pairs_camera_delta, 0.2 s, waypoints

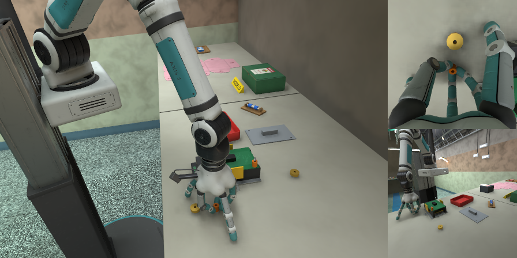R 61 211 678, 9 85 52, 79 -38 49, 10, tips 0 -12 146, 89 -29 145, 8 11 146, -8 10 146, -96 -31 142. Base. Camera 555, -9 -85 -52

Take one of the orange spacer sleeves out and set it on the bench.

position x=+0 y=+0 z=+0 rotation rx=-0.1 ry=-0.1 rz=-0.1 grip=-10 thumb thumb_x=+0 thumb_y=+0 thumb_z=+0 index index_x=+0 index_y=+0 index_z=+0 middle middle_x=-1 middle_y=+0 middle_z=+0 ring ring_x=+0 ring_y=+0 ring_z=+0 little little_x=+0 little_y=+0 little_z=+0 | base forward=+0 left=+1 turn_left=+0.0
